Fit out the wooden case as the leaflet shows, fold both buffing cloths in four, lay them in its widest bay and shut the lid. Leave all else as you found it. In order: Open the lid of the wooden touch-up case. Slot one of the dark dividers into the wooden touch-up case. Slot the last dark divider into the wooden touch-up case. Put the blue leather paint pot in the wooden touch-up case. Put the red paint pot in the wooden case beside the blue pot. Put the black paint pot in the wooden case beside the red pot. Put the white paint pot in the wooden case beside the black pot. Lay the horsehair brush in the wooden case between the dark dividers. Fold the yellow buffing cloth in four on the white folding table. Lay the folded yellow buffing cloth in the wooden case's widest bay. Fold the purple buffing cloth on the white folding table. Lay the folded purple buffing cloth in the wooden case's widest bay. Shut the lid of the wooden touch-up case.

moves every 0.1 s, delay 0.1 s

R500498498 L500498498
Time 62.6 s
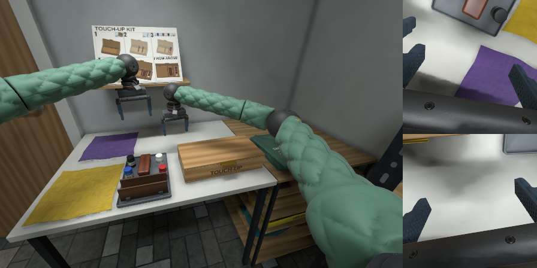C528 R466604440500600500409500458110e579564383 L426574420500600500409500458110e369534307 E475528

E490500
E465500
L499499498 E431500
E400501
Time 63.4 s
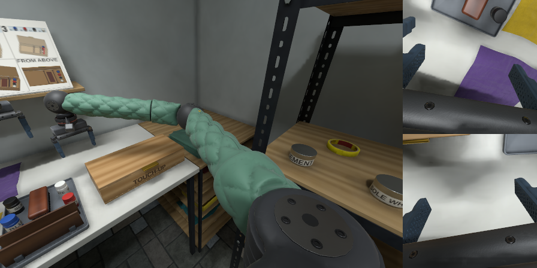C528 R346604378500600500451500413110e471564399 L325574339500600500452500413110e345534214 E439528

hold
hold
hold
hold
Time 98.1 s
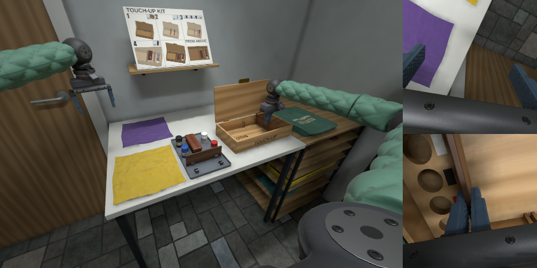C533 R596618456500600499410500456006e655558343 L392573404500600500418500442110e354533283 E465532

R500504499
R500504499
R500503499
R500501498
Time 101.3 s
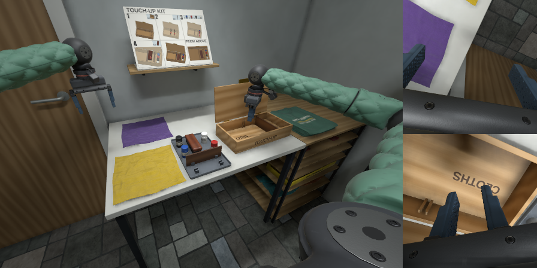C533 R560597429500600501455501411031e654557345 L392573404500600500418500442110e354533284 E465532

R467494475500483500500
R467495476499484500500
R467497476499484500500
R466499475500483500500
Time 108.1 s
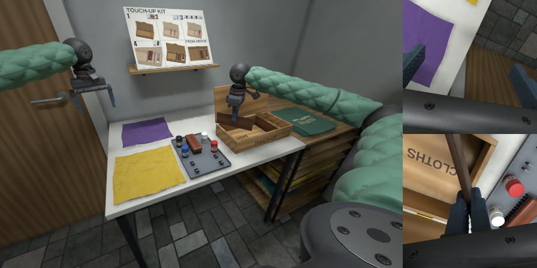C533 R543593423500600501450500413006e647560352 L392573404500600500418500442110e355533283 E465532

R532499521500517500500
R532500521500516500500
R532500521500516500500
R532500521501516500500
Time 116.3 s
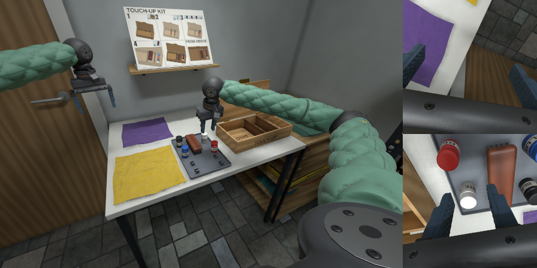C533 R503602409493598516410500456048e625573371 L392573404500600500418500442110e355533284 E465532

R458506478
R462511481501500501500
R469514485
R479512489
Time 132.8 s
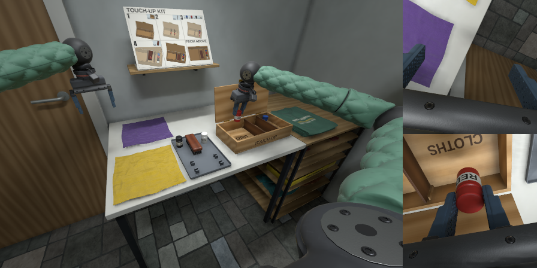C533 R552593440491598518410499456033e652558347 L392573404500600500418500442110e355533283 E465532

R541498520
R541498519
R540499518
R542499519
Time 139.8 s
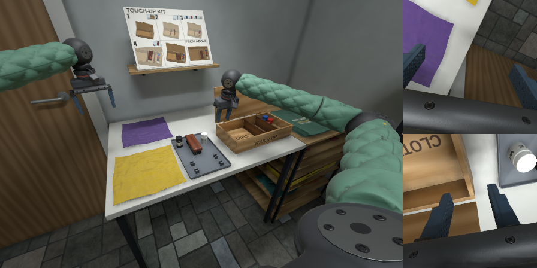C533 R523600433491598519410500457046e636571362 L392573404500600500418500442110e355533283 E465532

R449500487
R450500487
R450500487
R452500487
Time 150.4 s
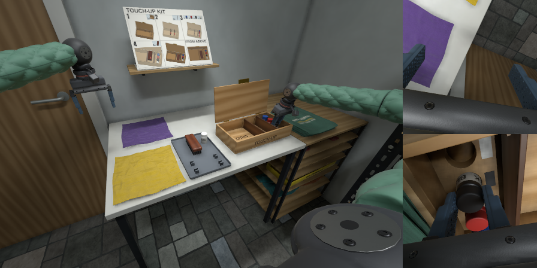C533 R610620458491598519410500456033e663546331 L391573405500600500418500442110e354533284 E465532

R500498498500500500507
hold
hold
R500496499
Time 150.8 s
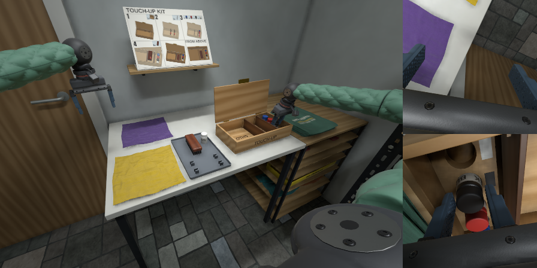C533 R610620458491598519410500456040e663546330 L391573405500600500418500442110e354533283 E465532

R499487499
R499476499
R497465497
R492459495
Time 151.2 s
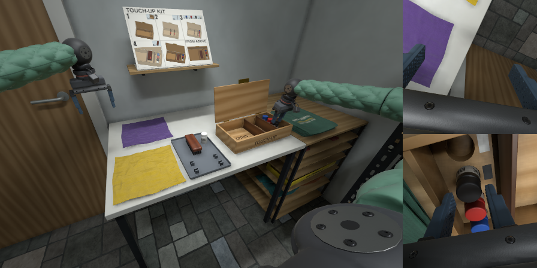C533 R609611458491598519410500456040e663545330 L391573404500600500418500442110e354533283 E465532

R480466489
R467476483500500499503
R459488479
R457495478
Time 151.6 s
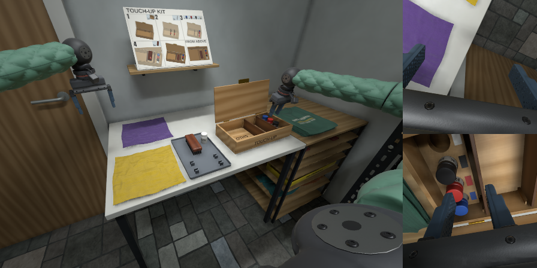C533 R597601452492598519410501457043e663545330 L391573405500600500418500442110e354534284 E465532

R457497478
R458497479
R458497478
R456497477500499501503
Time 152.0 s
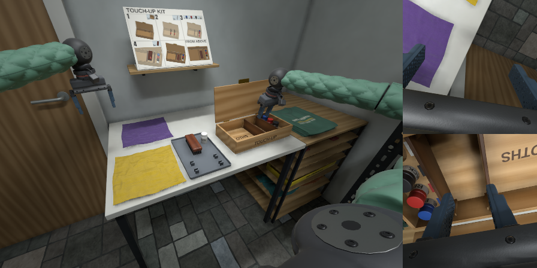C533 R578600443492598519410501457043e662546332 L392573405500600500418500442110e354533284 E465532

R457497478
R457497478
R457497481
R455498483
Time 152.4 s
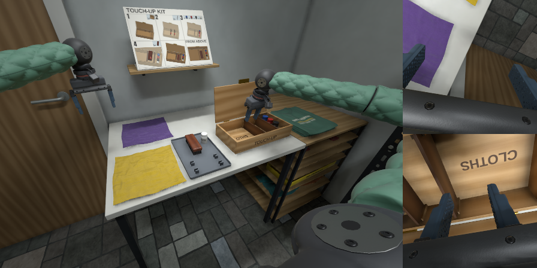C533 R562600435491598519410501456046e660549336 L392573405500600500418500442110e354533284 E465532

R453500488
R453501493
R452502497
R451501498e464532538
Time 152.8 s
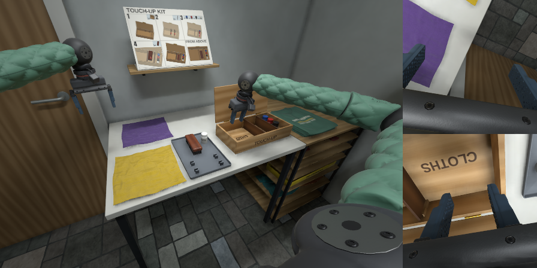C533 R543601431491598519410500456046e652559347 L392573405500600500418500442110e355533284 E465532

R451501499e463529536
R452501499500500500503
R454503498
R454506496
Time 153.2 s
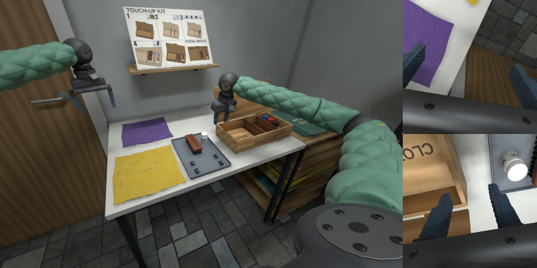C533 R519603431491598519410500456049e634573363 L392573404500600500418500442110e355533283 E465532

R461511494
R470515492
R481514492
R487510493
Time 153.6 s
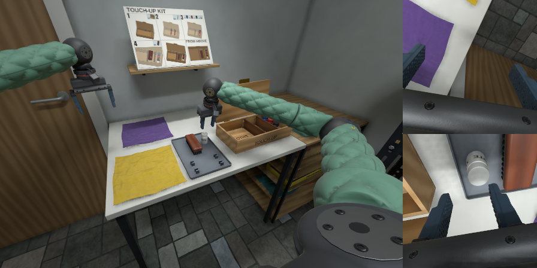C533 R506609428491598519410501456049e625580369 L392573404500600500418500442110e355533283 E465532

R493504495
R498500498
hold
hold
hold
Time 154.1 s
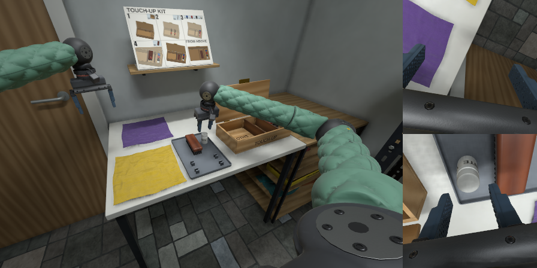C533 R504610427491598519410500456049e624581370 L392573404500600500418500442110e355533283 E465532

hold
hold
R501499499
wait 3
R499509498500500500497
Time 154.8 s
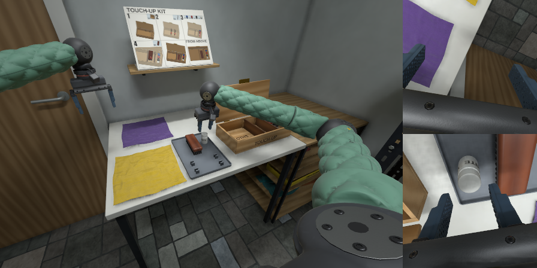C533 R505611427491598519410500456049e624581370 L392573404500600500418500442110e355533283 E465532

R499520499
R499523499
R500517499
R500510498
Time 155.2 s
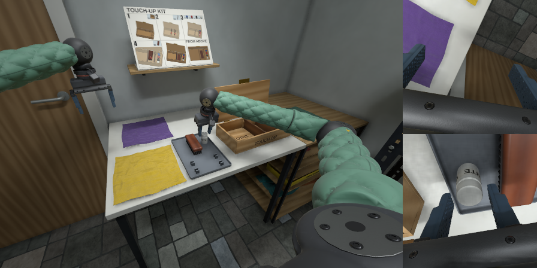C533 R504620427491598518410500456046e625583369 L392573404500600500418500442110e355533283 E465532

hold
hold
R500498499500500500494
hold
hold
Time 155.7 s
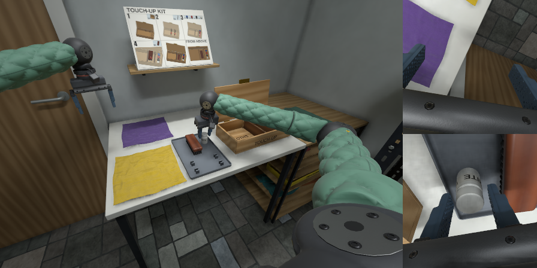C533 R504621427491598518410500456046e625583369 L392573404500600500418500442110e355533283 E465532

R499498499501500500494
R499498499501500500494
R500498499500500500494
R500498499500500500494
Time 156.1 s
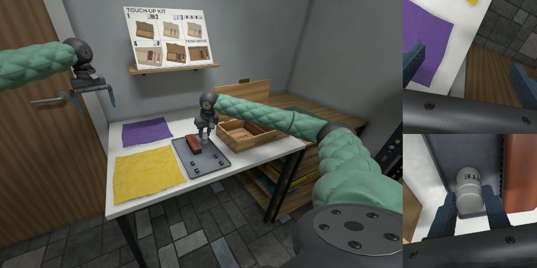C533 R504621428491598519410500456034e625583369 L392573404500600500418500442110e355533283 E465532

hold
R500498498500500500494
hold
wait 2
R500487499
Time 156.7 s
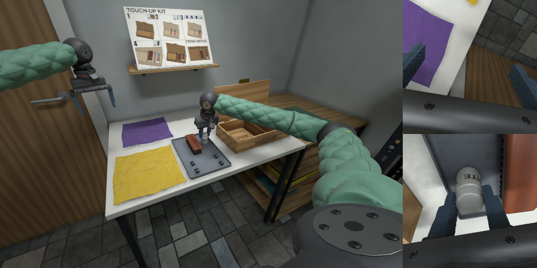C533 R504621427491598519410500456033e625583369 L392573404500600500418500442110e355533283 E465532

R500475499e495495505
R500462499
R500456498
R504452498
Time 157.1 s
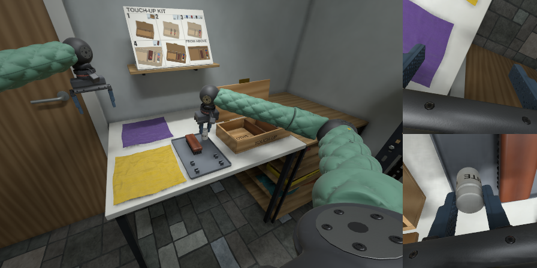C533 R504609427491598519410500456033e624579370 L392573404500600500418500442110e355533283 E465532

R511457497
R525470496
R538484494
R545492493
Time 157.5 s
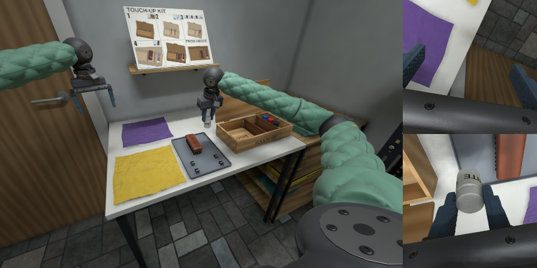C533 R512595427491598519410500456033e631573366 L392573404500600500418500442110e355533283 E465532

R546495492
R544497493
R545497493
R544497493
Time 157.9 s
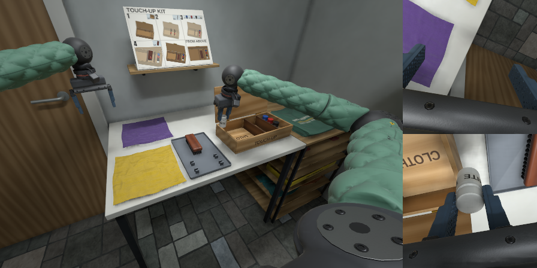C533 R532594424491598519410500456033e647563352 L392573404500600500418500442110e355533283 E465532

R545496493
R546496494
R546497495
R546498500
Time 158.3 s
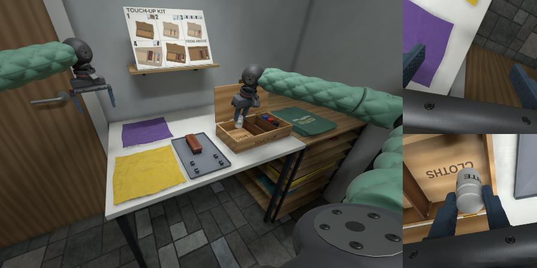C533 R549593422491598519410500456033e657553340 L392573405500600500418500442110e355533284 E465532

R545498506e513484477
R543498513e509491484
R541499517e505494490
R541499519500500500500e504495492
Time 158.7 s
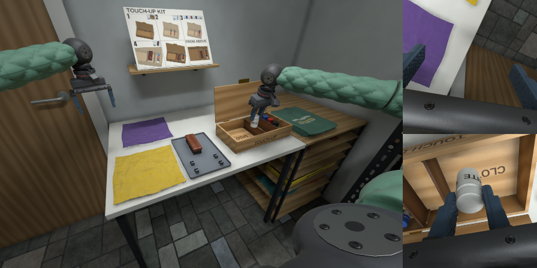C533 R568593425491598518410500456033e665543327 L392573405500600500418500442110e354534284 E465532

R542499518e502496495
R542498519e502497496
R542499519e500500500
R541499519e500503501
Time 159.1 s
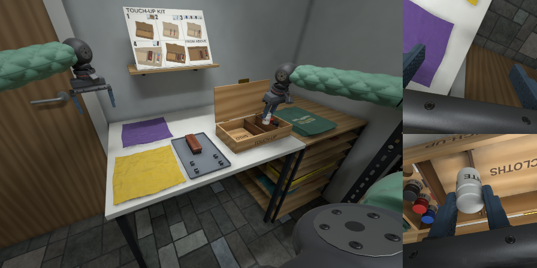C533 R588594435491598518410499456033e667539321 L392573405500600500418500442110e354534284 E465532

R541499518
R541499518
R540501518
R533512514
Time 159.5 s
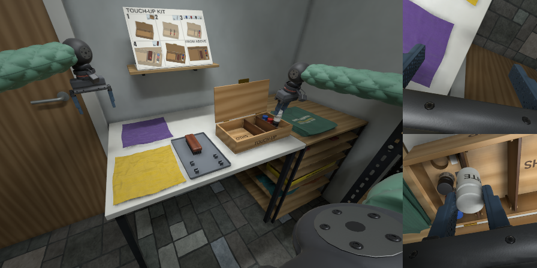C533 R604594443490598518410499456033e668538320 L391573405500600500418500442110e354534284 E465532

R525524510
R514531506
R501499499500500500500
L501498498
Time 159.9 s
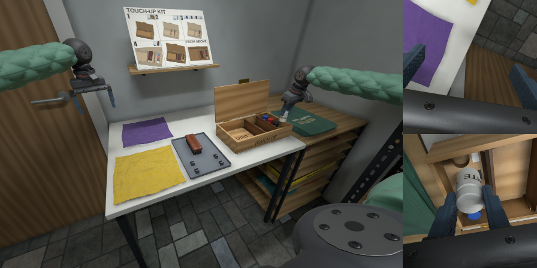C533 R612597446491598518410500456033e668538319 L392573405500600500418500442110e354534284 E465532

hold
hold
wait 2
Re496499508
Re495492507
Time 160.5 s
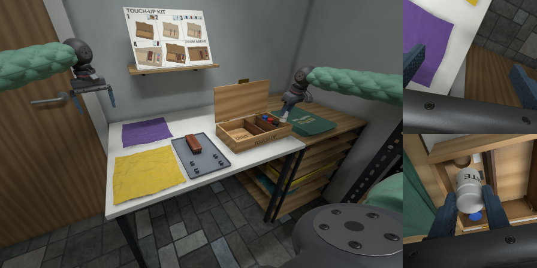C533 R612598447490598518410499456033e668538320 L392573405500600500418500442110e354534284 E465532

hold
R500498499
hold
hold
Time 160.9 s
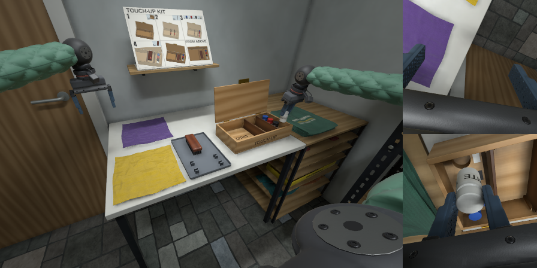C533 R612598446490598518410499456033e668537319 L392573405500600500418500442110e354533284 E465532

hold
hold
B500506500
B500519500
B500535500
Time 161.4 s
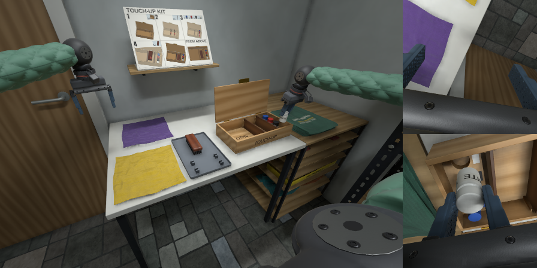C533 R612599446490598518410499456033e667538319 L391573404500600499418499442110e354534283 E465532

B500546500
B501549498
B501546499
B501534500
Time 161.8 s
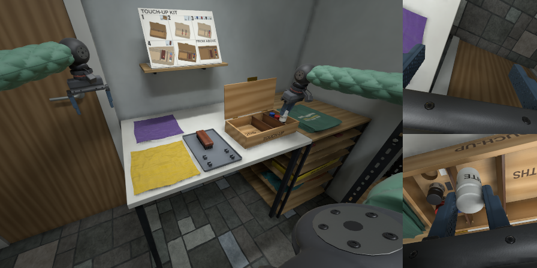C532 R612596446491598519410500456033e671537321 L391572404500600500418501442110e355534284 E465532

B500517501
hold
hold
R500496497
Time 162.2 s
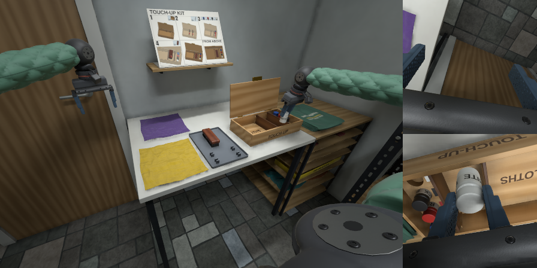C533 R613599447490598518410499456033e667538319 L393573405500600499418499442110e355533284 E465532

hold
hold
hold
hold
